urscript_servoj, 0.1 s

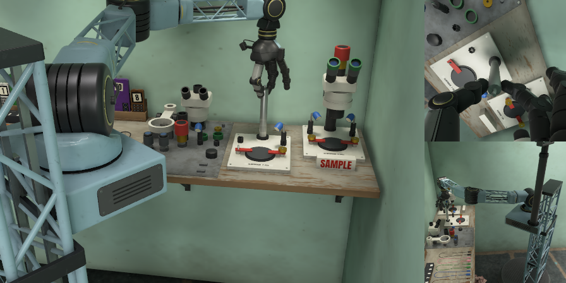R joints -49 83 -85 68 -98 -88 154, 870 234 191, 0 1 -100, 99 12 0, 18, tips 0 -23 175, 30 95 176, 0 18 178, -30 94 176. Torso joints 606. Base. Camera -305 -753 717, 62 66 -43, 73 -69 -1
servoj([-0.8472, 1.4517, -1.4843, 1.1907, -1.7080, -1.5373, 2.6825])
rq_move(225)
set_thumb([0.000, -0.023, 0.175])
set_index([0.030, 0.095, 0.176])
set_middle([0.000, 0.018, 0.178])
set_ring([-0.030, 0.094, 0.176])
set_torso([0.606])
set_base([0.000, 0.000, 0.0000])

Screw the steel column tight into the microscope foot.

servoj([-0.8406, 1.4179, -1.4361, 1.1848, -1.7585, -1.5082, 2.5250])
rq_move(246)
set_thumb([0.000, -0.024, 0.175])
set_index([0.030, 0.096, 0.176])
set_middle([0.000, 0.018, 0.179])
set_torso([0.603])
set_base([0.000, 0.000, 0.0002])
